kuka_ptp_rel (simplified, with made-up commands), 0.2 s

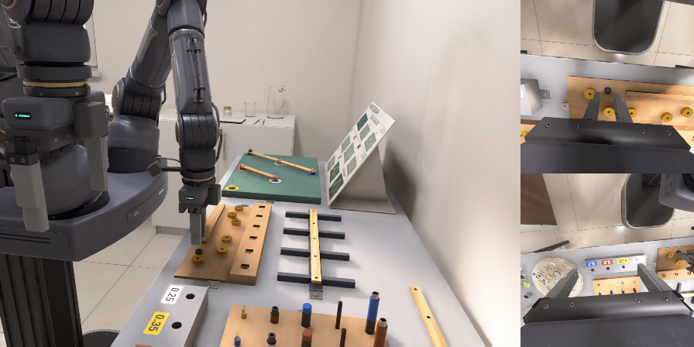R joints 16 -10 -15 113 -21 67 -24, 268 -421 255, 0 0 -100, 0 100 0, 110. L joints -50 57 -3 103 -18 36 65, 325 -105 51, 0 0 -100, -2 100 0, 25. Torso joints 531. Base. Camera 538 -801 430, -12 94 -31, 99 13 4

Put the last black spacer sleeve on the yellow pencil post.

L: PTP_REL {A1 -0.04, A2 0.14, A3 -0.03, A4 0.01, A5 -0.01, A6 -0.15, A7 0.06}
